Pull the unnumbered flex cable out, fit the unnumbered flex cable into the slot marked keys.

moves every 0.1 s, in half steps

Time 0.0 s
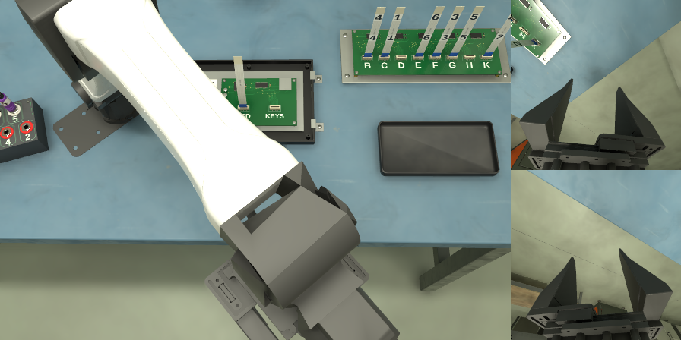C569 R500652281500600502578499562075 L615656373498600500578501563075

hold
R500496509497494499500
R504492525496484497495
R504492547496474500500
R505492576496464502497
R508494597496456502500
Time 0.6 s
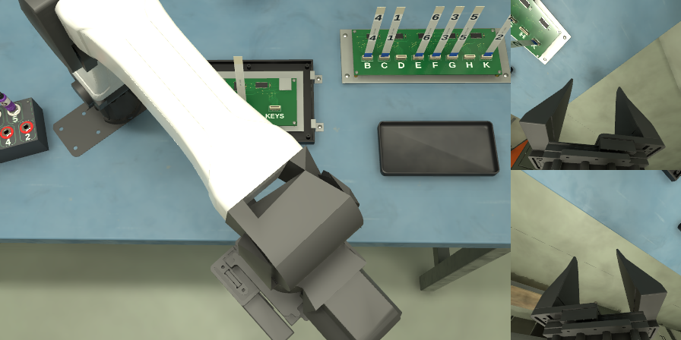C569 R500652286499600502574499568067 L615656373498600500578501563075

R507500613500454504497
R507510620501454506500
R507518624503458510496
R506524623503458510500
R507528620503458510497
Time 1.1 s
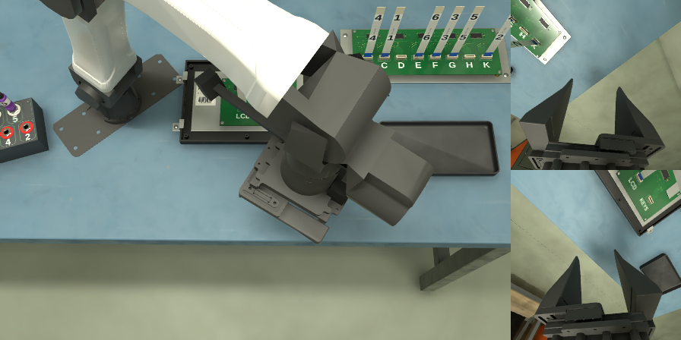C569 R502655309492600505551500586060 L615656373498600500578501563075

R504534614503458514500
R501542609505458518496
R501546600504458521500
R499548592504456521500
R500546580502456521500
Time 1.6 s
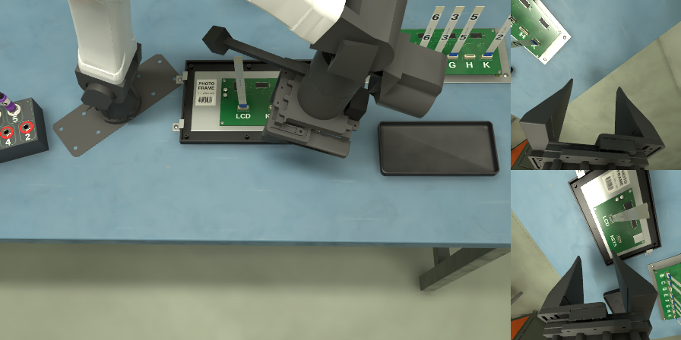C569 R503661331481598505523500597053 L615656373498600500578501563075

R502540566501458520497
R504528547499464516500
R504518530499472512500
R505510515
R504504504
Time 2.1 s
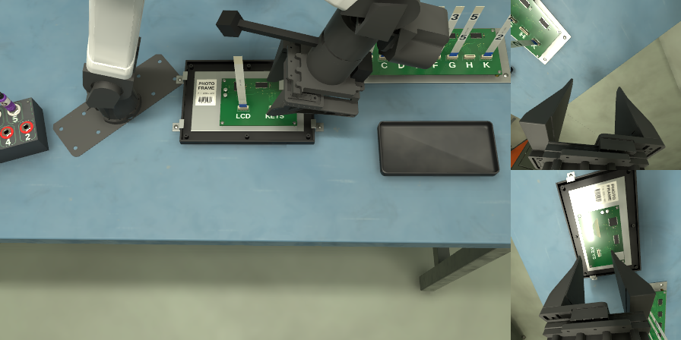C569 R503666341471596501503500600050 L615656373498600500578501563075

hold
hold
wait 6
R496508500500498496491
R486518503502502490480
R470528504502506490500
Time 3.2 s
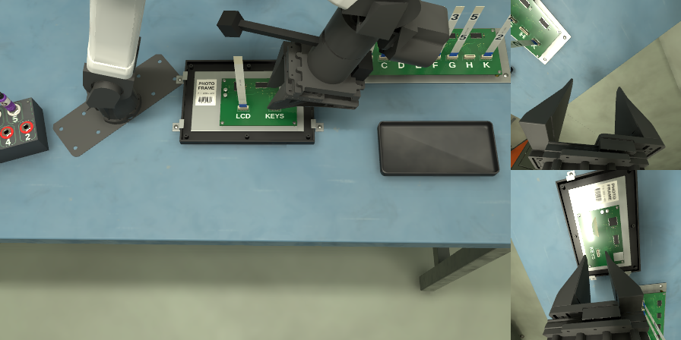C569 R503667341471596501502500600030 L615656373498600500578501563075

R459532503502508490492
R463528503502508490500
R470524502503508492500
R477518503
R483512502502506495500
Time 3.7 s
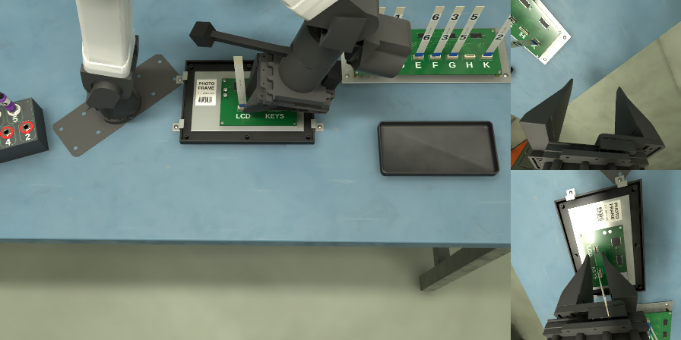C569 R494672342471596502504499600022 L615656373498600500578501563075

hold
R499502503502504495497
R503502501502504495497
R503500501
hold
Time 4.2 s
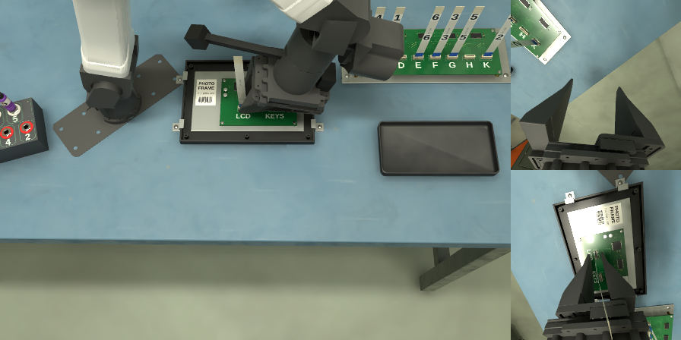C569 R493673342472596503505499600019 L615656373498600500578501563075

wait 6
R500498500501502497491
R500498500501502497481
hold
hold
hold
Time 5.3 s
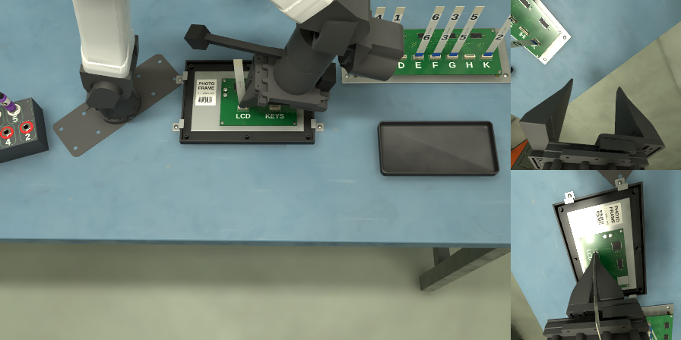C569 R493673342472596503505499600000 L615656373498600500578501563075

R500496500
R498486501500502500500
R495474503
R493466504
R493458504
R495450503
R497448504
R504458503
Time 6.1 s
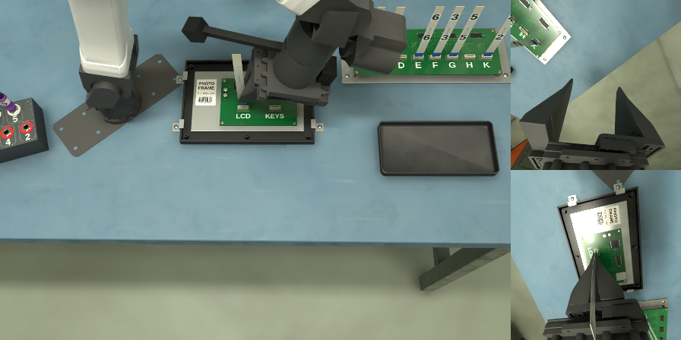C569 R493668342472596503505499600001 L615656373498600500578501563075

R511474504500502504500
R527486504501502502500
R543492505502502499500
R561506505500502496500
R568514506501502493500
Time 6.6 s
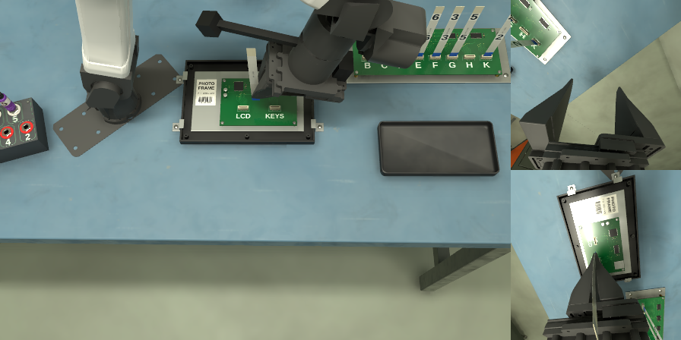C569 R499666342473596503505499600000 L615656373498600500578501563075

R564520506501502493500
R553524507
R530526507501502497500
R511524508501502502500
R502520508
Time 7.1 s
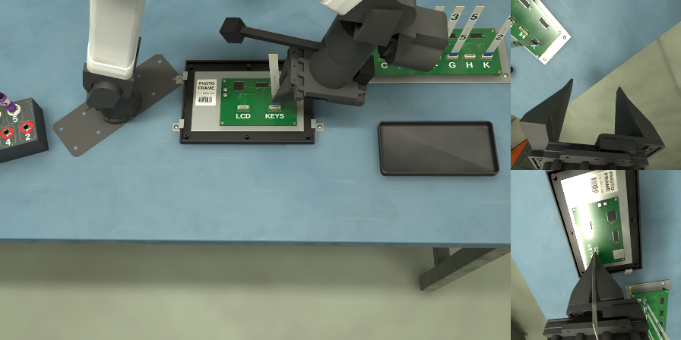C569 R505669342475597502505499600000 L615656373498600500578501563075

hold
R498512505502502504500
hold
hold
R496510506
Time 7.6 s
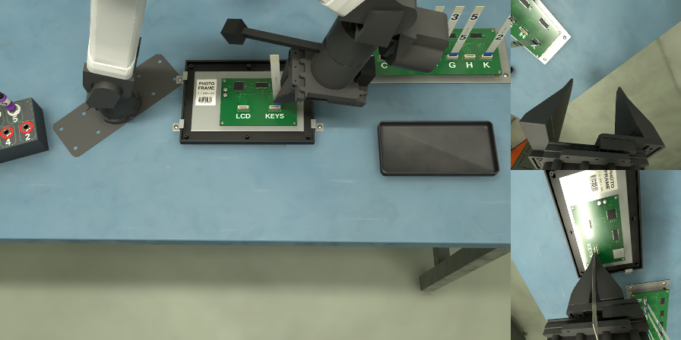C569 R506670342475597503505499600000 L615656373498600500578501563075

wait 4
R493506504501502506500
R490502503499502507500
R489504501500504509500
R487506502
R489510501501502511500
R492514502
R492516502501500511500
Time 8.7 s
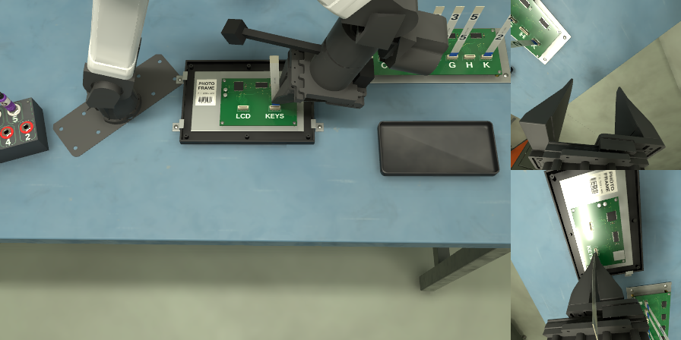C569 R505671342473596503505499600000 L615656373498600500578501563075

hold
R495510503
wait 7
R501516502499500503500
R507526501499498498500
R517542498499496494500
R530556496498494487500
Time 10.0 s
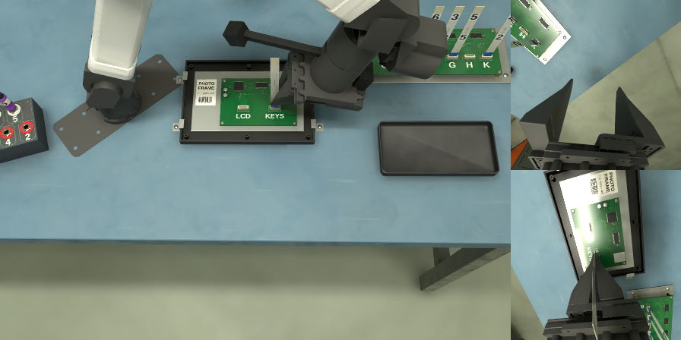C569 R505672342471596503505499600000 L615656373498600500578501563075

R538564496498494483500
R545570495497494481500
R545566495
R545562495
hold
R543558496
R528538497499496489500
R510518497498498496500
R497500499500498500500
R488488499500500504500
R486484498501500506500
R488486499500500504500
hold
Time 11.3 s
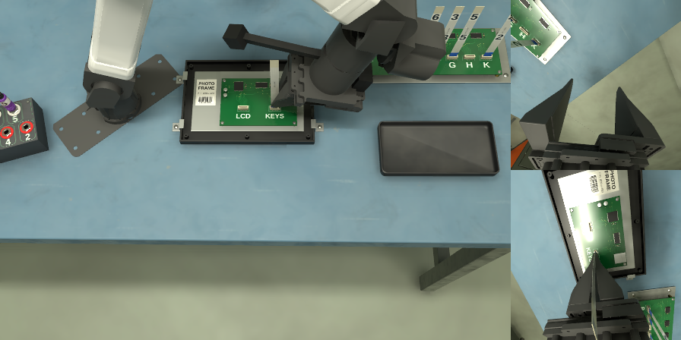C569 R505673342472596502505499600000 L615656373498600500578501563075

hold
R495492498499500503500
R499496498500500500530
hold
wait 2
R500496500500500500507
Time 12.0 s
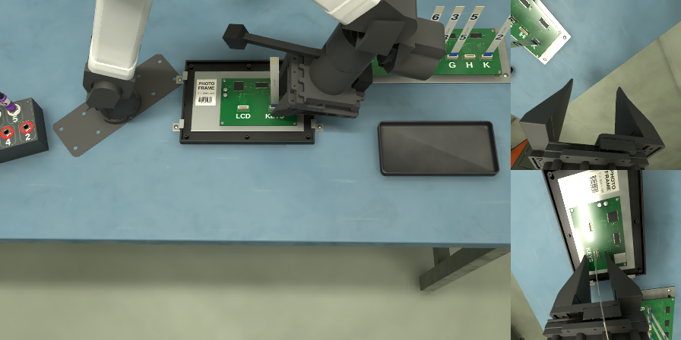C569 R505673342472596503505499600030 L615656373498600500578501563075

R502490499499500507500
R507484501497500517506
R525480501496500520500
R542480499496500518505
R549482500496500509500
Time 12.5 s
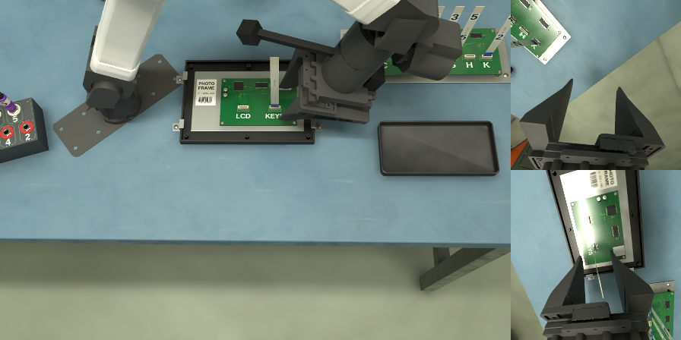C569 R509671342468595502504499600048 L615656373498600500578501563075

R549480500495500498500
R541482502496500496500
R530486501496500497500
hold
R507502501497500504503
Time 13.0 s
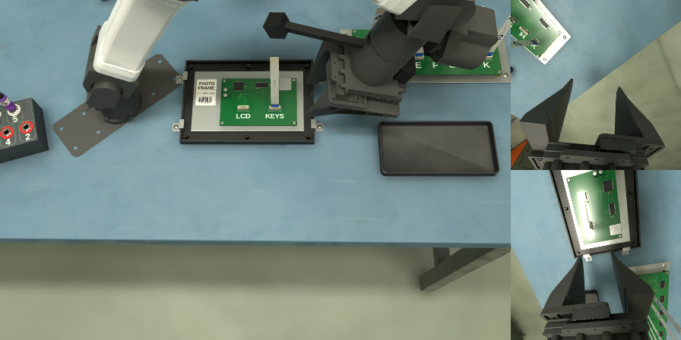C569 R517667341472596501504500600048 L615656373498600500578501563075

hold
hold
hold
hold
hold
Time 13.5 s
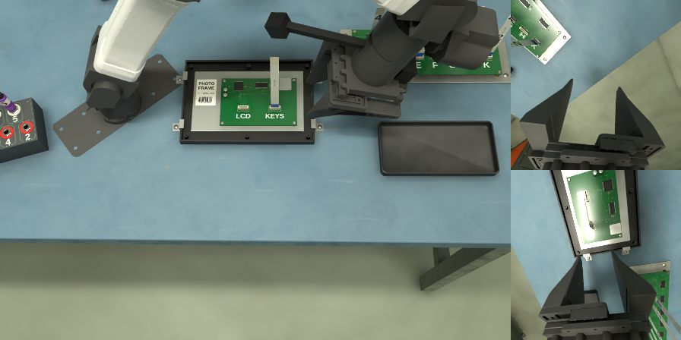C569 R517668341471596501504500600051 L615656373498600500578501563075

hold
hold
hold
hold
hold
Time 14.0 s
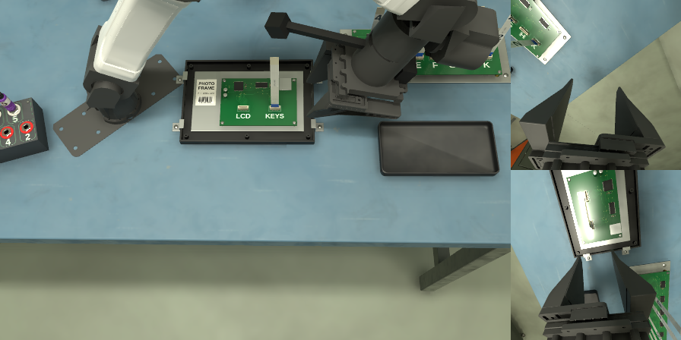C569 R517668341471596501504500600051 L615656373498600500578501563075

done
